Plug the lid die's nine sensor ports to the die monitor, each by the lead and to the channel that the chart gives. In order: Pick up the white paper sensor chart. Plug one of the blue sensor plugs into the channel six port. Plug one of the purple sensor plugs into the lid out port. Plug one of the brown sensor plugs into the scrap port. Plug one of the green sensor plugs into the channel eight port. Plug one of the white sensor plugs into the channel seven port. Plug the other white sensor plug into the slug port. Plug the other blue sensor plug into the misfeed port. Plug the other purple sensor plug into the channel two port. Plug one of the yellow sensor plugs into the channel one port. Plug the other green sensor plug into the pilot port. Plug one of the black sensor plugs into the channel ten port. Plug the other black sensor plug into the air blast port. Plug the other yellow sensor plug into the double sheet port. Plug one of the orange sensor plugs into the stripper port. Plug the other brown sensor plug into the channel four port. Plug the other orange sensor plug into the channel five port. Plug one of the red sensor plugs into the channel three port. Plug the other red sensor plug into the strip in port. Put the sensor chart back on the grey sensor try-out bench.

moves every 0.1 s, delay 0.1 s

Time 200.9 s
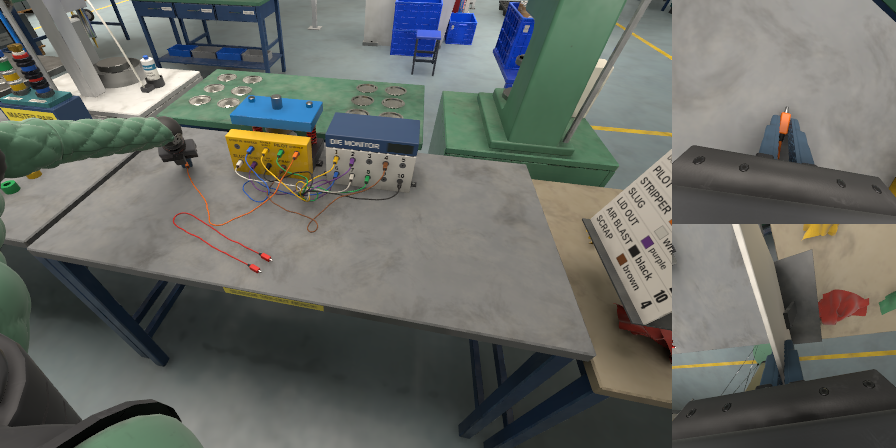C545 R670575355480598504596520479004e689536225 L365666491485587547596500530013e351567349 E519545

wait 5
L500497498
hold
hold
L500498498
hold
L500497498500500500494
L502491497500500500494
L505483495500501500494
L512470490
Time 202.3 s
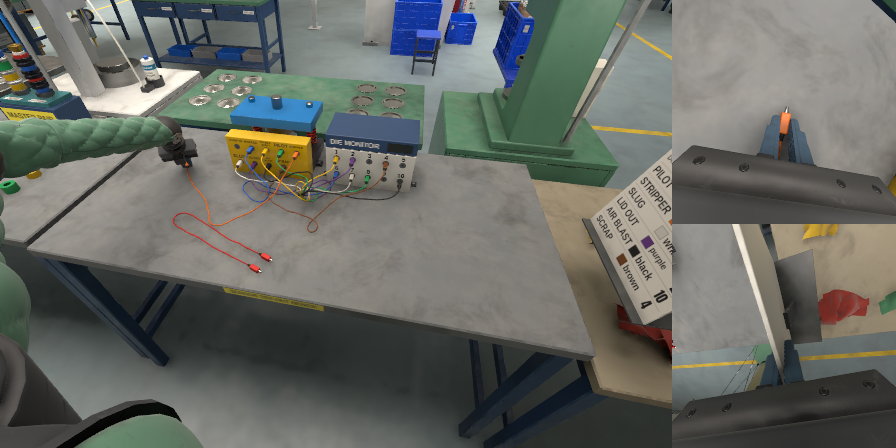C545 R670575355480598504596520479004e689536225 L365665491485587547596500530012e351567349 E519545

L520461484500503500500
L531456479500504500500e491483493
L538458476499504500500
L546463474499504500500
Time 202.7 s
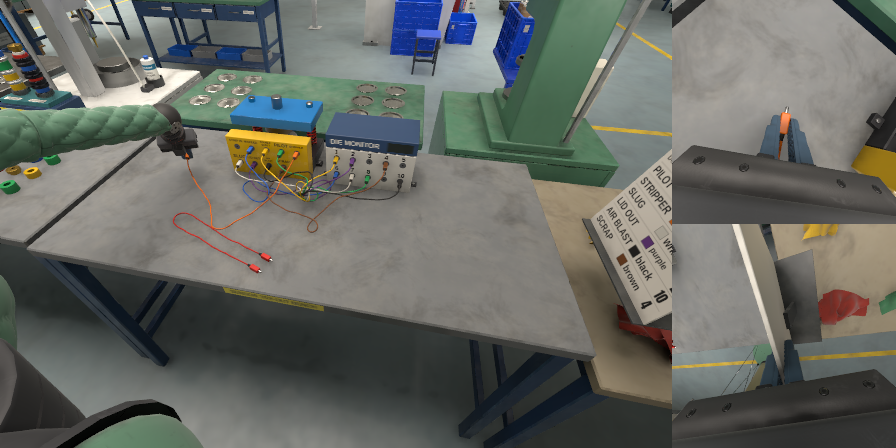C545 R670575355480598504596520479004e690536225 L372652485487587548597500526012e344561343 E519545

L550472474498505500500
L554479475499505500500e504494505
L558482475499505500500e508495509
L558486476499504500500e512497514
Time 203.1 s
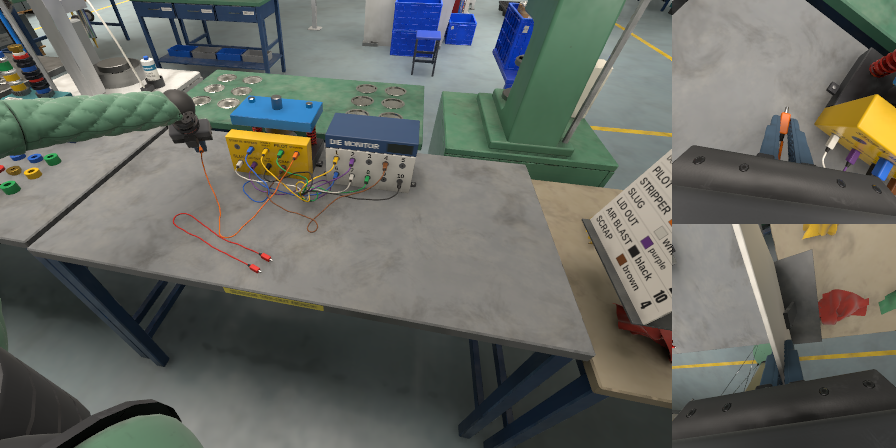C545 R670575355480598504596520479004e689536226 L392639475489587548598501520012e341557340 E519545

L559488476499504500500e514498515
L561490478499505500500e518498520
L559492480499505500500
L560494482500504500500
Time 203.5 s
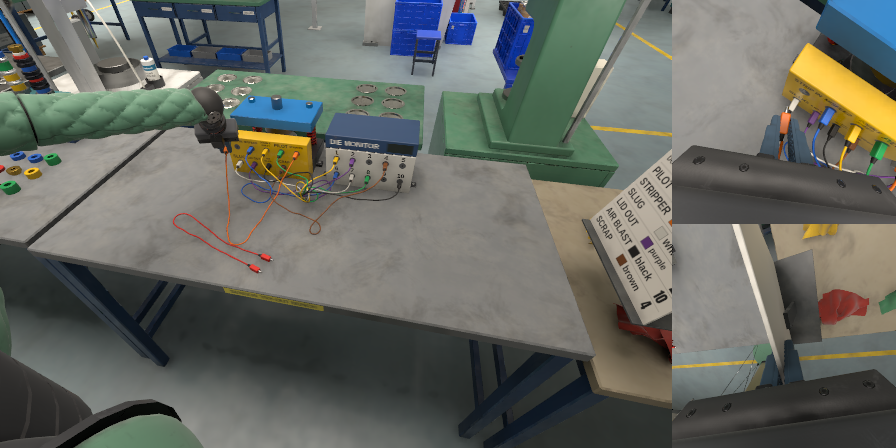C545 R670575355480598504596520479004e689536226 L416635466492588548599502514012e343555343 E519544

L560492483500504500500
L560494484500504500500e530499528
L562494485500505500500e534498530
L561494486500505500500e537499531
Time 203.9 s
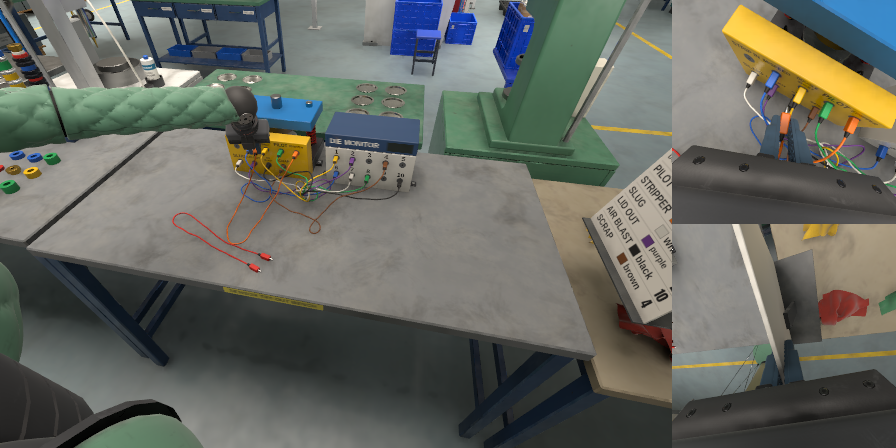C545 R670575355480598504596520479004e689535225 L441632459494588548600502508012e351554350 E519545

L561495486499505500500e539501531
L561495487500504500500e540501530
L561494489500504500500e543501530
L562494489500504500500e547503530
